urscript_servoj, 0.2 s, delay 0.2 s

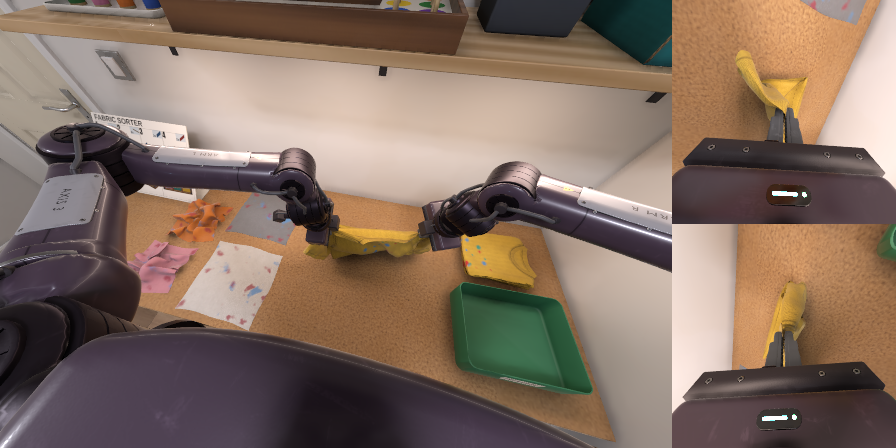R joints 92 45 -102 111 -62 -20 37, 519 -125 199, 38 14 -91, -83 -39 -41, 3. L joints 87 46 -99 120 -70 -28 75, 469 134 185, 39 -6 -92, 92 10 38, 2. Torso joints 791. Base. Camera 127 19 712, 57 15 -81, 26 -97 0
servoj([1.6041, 0.7936, -1.7788, 1.9430, -1.0750, -0.3412, 0.6511]) # right
rq_move(249) # right
servoj([1.5256, 0.8050, -1.7349, 2.0898, -1.2214, -0.4914, 1.3096]) # left
rq_move(249) # left
set_torso([0.791])
set_base([0.000, 0.000, 0.0000])

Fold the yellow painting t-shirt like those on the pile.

servoj([1.6196, 0.7857, -1.7515, 2.0109, -1.0952, -0.4624, 0.7968]) # right
rq_move(250) # right
servoj([1.5622, 0.8393, -1.7208, 2.1237, -1.2275, -0.5639, 1.2853]) # left
rq_move(251) # left
set_base([0.000, 0.000, -0.0002])
